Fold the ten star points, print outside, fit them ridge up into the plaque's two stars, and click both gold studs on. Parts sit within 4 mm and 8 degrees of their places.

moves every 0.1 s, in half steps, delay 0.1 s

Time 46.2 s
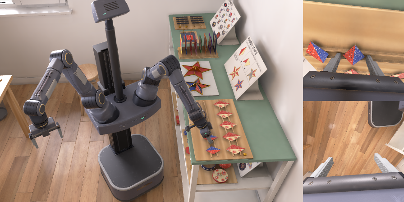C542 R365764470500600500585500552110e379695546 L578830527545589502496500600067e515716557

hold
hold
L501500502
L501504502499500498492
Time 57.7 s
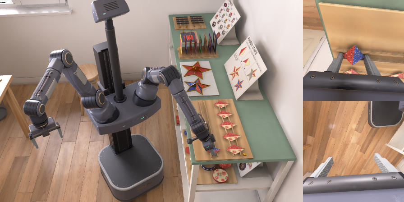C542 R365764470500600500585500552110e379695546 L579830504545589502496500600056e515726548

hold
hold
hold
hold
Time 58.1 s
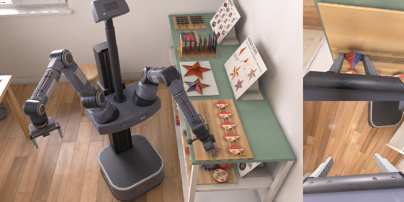C542 R365764469500600500585500552110e379695546 L579831503545589502496500600049e515726547

hold
L499476503500500500490
L499452507500502500490
L497430523499512503490
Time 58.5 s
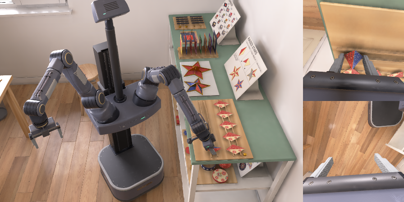C542 R365764469500600500585500552110e379695546 L579826504545589502496500600049e514723550

L495426545500524506500
L491438577500540511500
L486464603504554514490
L483484620505562517490
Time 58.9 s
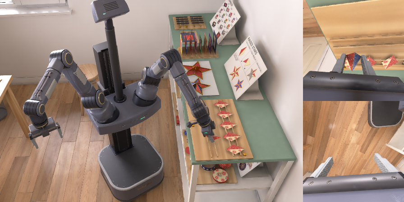C542 R365764470500600501585500552110e379695546 L576813519538592490525500597030e519707572

L481494622507564517490
L482498624509564516490
L481500627511564515490
L482502629514566512500
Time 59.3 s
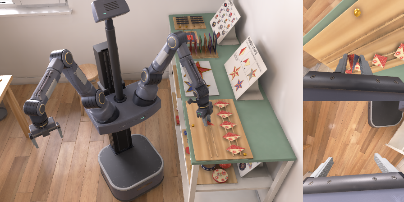C542 R365764470500600500585500552110e379695546 L572812546519596482568500573021e528701602

L482502629515566511493
L483502631515566511500
L483500631516566508500
L482500635518566506500
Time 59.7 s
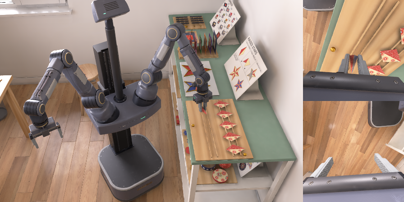C542 R365764470500600500585500552110e379695546 L568813578503599488597500525020e524699618

L484500634519566503500
L487500635520568500500
L488500633519566499500
L488500633518566497500
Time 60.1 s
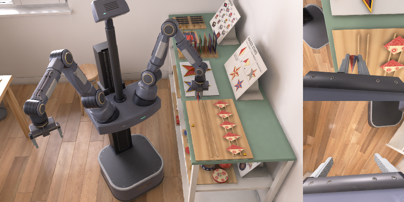C542 R365764470500600500585500552110e379695546 L565813604500600499598500481020e516696625

L489500636517566495500
L492504631516566491500
L492508622515562489500
L495518608513554490500
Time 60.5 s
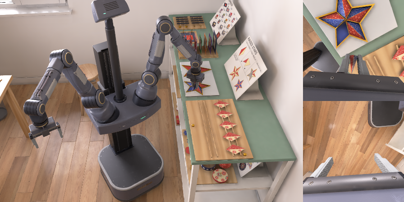C542 R365764470500600500585500552110e379695546 L562814632508599509578499437020e508695628

L497528586510542492500
L498534553507526495500
L500534522504512498500
L500522506
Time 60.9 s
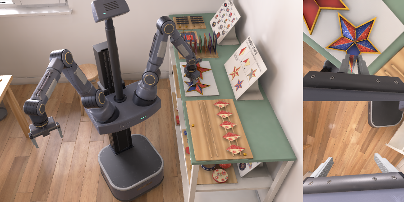C542 R365764470500600500585500552110e379695546 L562821644514598511562500422020e514696626

hold
hold
hold
hold
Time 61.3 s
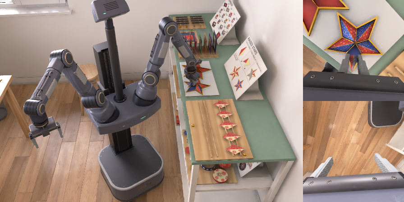C542 R365764470500600500585500552110e379695546 L562821644514598511562500422020e516696626

hold
L499500498
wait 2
L500500500
hold
L500502500
L500516500501500497500
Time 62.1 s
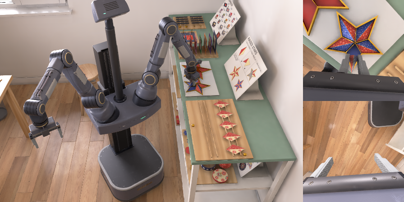C542 R365764470500600500585500552110e379695546 L562822644514598511562500422020e516696626

L500530500504500494500
L500536500504498494500
L502530499504498494500
L500518500
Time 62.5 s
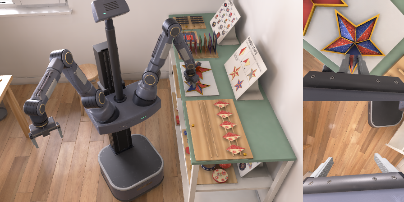C542 R365764470500600500585500552110e379695546 L562829644518597514563500422020e524699623

hold
L498500501
hold
L500500500500500500519
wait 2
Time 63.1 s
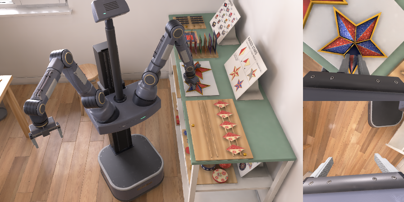C542 R365764470500600500585500552110e379695546 L562830643518597515563500422020e525700623

hold
hold
hold
hold
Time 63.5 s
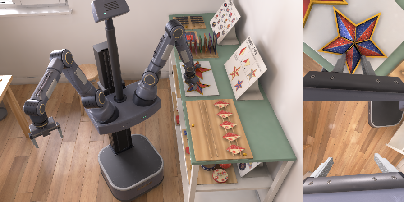C542 R365764470500600500585500552110e379695546 L562830643518597515563500422039e525700623

hold
hold
hold
L499498503
hold
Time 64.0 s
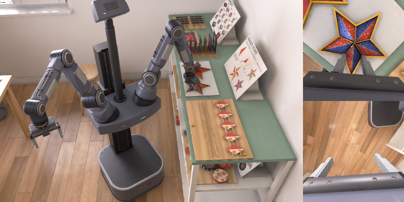C542 R365764470500600500585500552110e379695546 L562830643518597515563500422039e525700623

L499500503
hold
hold
L500474500500500500540
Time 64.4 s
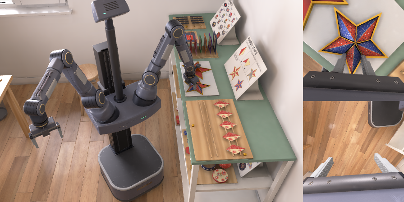C542 R365764470500600500585500552110e379695546 L562830644518597515563500422039e525700623

L503450497498494501540
L513438484493472505540
L525442470489450511540
L534458462486436512530
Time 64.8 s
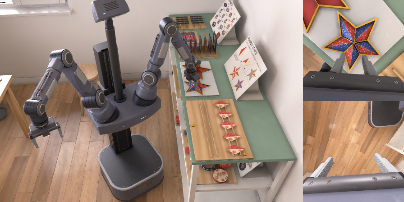C542 R365764470500600500585500552110e379695546 L564819641514598514573499432060e514696626

L539472453483428511500
L540486451482426508500
L540492451480426504500
L541494453477426503500
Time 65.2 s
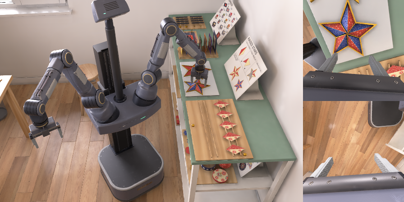C542 R365764470500600500585500552110e379695546 L572814631501600505598500480082e520698623

L542496455478428500500
L544498454479428496500
L545498453480426493500
L548500454481426491500
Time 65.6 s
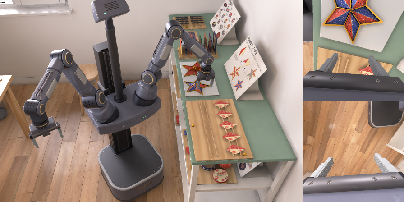C542 R365764470500600500585500552110e379695546 L582813620504599489593500536082e525699620

L549500456482428488500
L547500457483428485500
L546502459487428484500
L549504460490428480500
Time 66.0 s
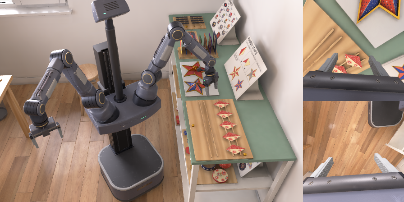C542 R365764470500600500585500552110e379695546 L593813611521596484560500580082e527700617

L549508462492426480500
L546518464494430481500
L541528468497436482500
L526534480498458486500
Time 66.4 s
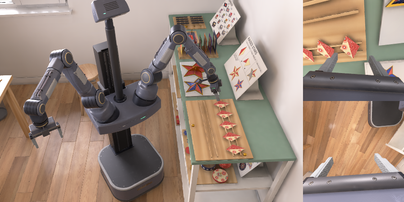C542 R365764470500600500585500552110e379695546 L604817602541591497509499600082e532703601

L510534494499482492500
L501522502499494498500
hold
hold
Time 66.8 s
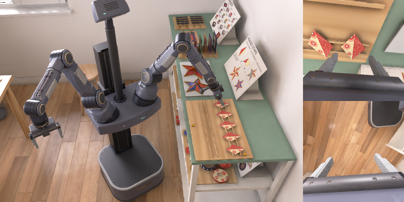C542 R365764470500600500585500552110e379695546 L606823600545589503495500600082e535706596

hold
hold
L500514500
L502528499
L502532499
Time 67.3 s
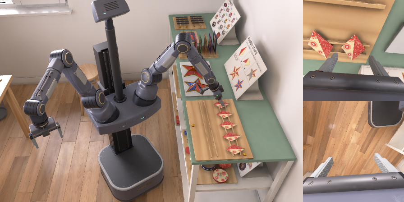C542 R365764470500600500585500552110e379695546 L606825600545589502495500600082e538708596

L500528500499502498500
L498516501
L499504503
hold
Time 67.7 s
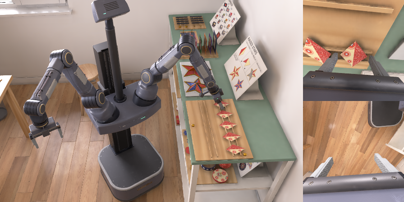C542 R365764470500600500585500552110e379695546 L607830600546589502496500600082e541710597

hold
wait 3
L498496501
hold
hold
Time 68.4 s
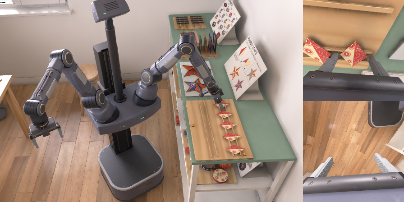C542 R365764470500600500585500552110e379695546 L607830600546589502496500600082e540710597

L499500503
hold
L499498503498500501481
hold
L499498503500500500500
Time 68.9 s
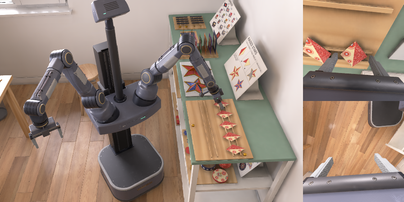C542 R365764470500600500585500552110e379695546 L607830600545589501496501600074e541710598

L500500500
hold
hold
L499500503500500500492
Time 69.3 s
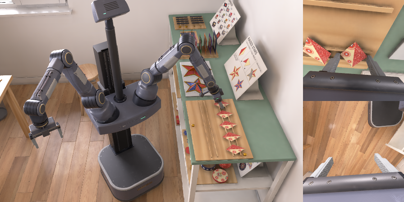C542 R365764470500600500585500552110e379695546 L607830600545589501496500600070e541710597

L499504503
L498504501
hold
hold
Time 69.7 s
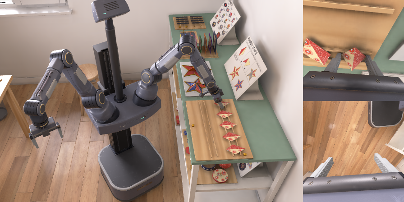C542 R365764470500600500585500552110e379695546 L607831600545589502496500600064e541710597

hold
L499476503500500500490
L498450505500500500490
L493432525500500504490
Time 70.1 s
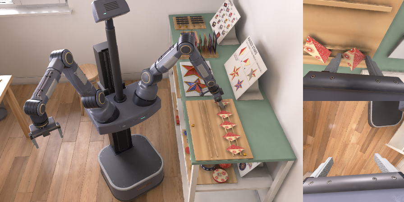C542 R365764470500600500585500552110e379695546 L606823601545589502496500600064e537707597

L487426553499500509500
L482444583500500515490
L476464609500500520490
L473486624500500522490
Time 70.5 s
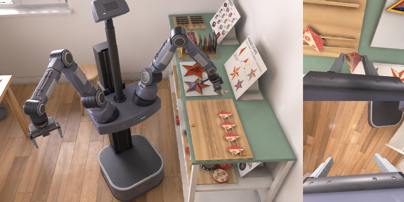C542 R365764470500600500585500552110e379695546 L603813617536593501496500600045e529701609

L471496629498500522490
L472500631499500524490
L471500629499500524490
L471502629501498523490
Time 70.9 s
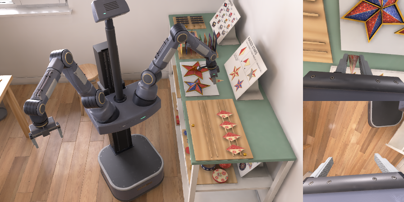C542 R365764470500600500585500552110e379695546 L596813645519598500496501600026e533704617

L470502631500498522500e553538517
L472500626500500522500
L470500631501500523500
L470502627499500524500
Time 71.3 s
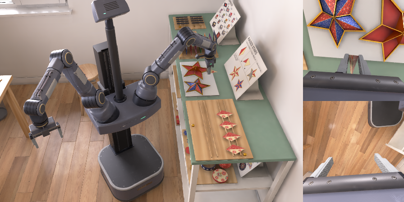C542 R365764470500600500585500552110e379695546 L590813673502600500496500600025e545713623

L472506620500500522500
L475516608501500517500
L478526589500500515500
L485534558500500511500
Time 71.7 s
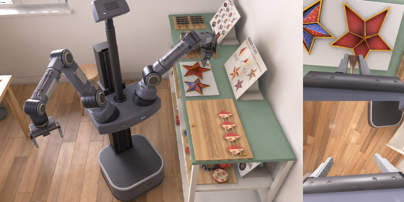C542 R365764470500600500585500552110e379695546 L585816697487599499496500600025e555728635

L493534525
L498520505
hold
hold
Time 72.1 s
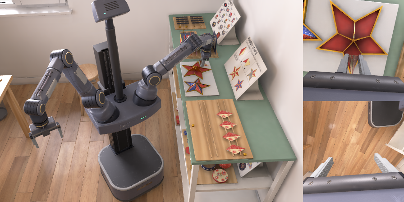C542 R365764470500600500585500552110e379695546 L584821700485599499496500600025e556732638

hold
hold
hold
L499498498
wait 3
L499516498
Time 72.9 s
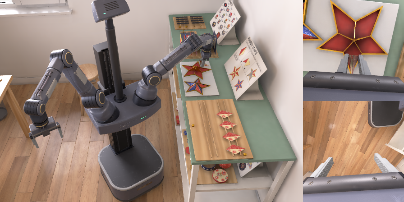C542 R365764470500600500585500552110e379695546 L584821700485599499496500600025e556732638

L499530498501500502500
L499536498
L501530497
L500518500
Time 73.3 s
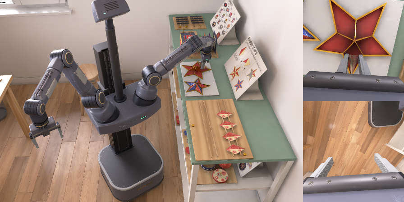C542 R365764470500600500585500552110e379695546 L584828699484599500496500600025e558736639

hold
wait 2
L497498499500500500527
hold
hold
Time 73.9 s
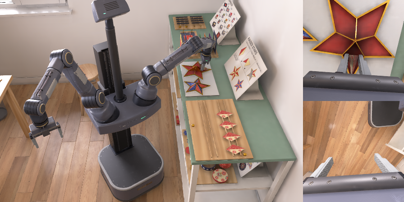C542 R365764470500600500585500552110e379695546 L584829699484599500496500600025e558736639

L500498500
hold
hold
hold
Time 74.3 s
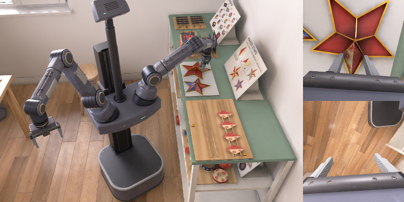C542 R365764470500600500585500552110e379695546 L584829699484599500496500600052e558736639

hold
hold
hold
hold
L499474498500500500530
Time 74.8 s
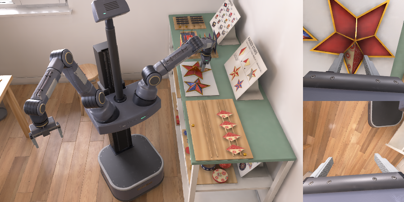C542 R365764470500600500585500552110e379695546 L584829699484599500496500600052e558736639

L499448492
L504434464500500494500e481450465
L511434428500500489500
L518450397501500487500
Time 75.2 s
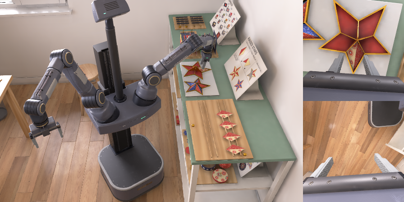C542 R365764470500600500585500552110e379695546 L585818693488599500496500600061e554725631

L521472379501500482500
L522490370500500480500
L523496367499500481500
L524498365499500481500
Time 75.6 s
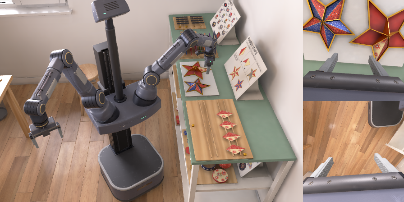C542 R365764470500600500585500552110e379695546 L590813667501600501496499600082e542710619

L523498367500500480500
L522498370500500480500
L523498367499500481500
L524498365499500481500
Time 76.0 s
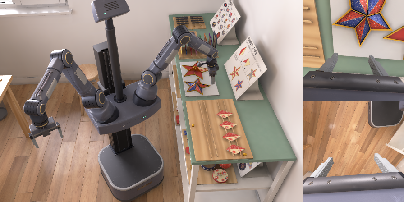C542 R365764470500600500585500552110e379695546 L597813633518598501496500600082e532703613

L524498369500500480500e482490456
L524498369500500480500e486496441
L524498365500500480500
L524500369499500481500
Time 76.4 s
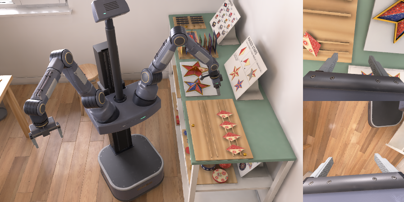C542 R365764470500600500585500552110e379695546 L602813607530595502495499600082e529702600

L521506374499500481500
L519520390499500483500
L516532407500500485500
L510540446
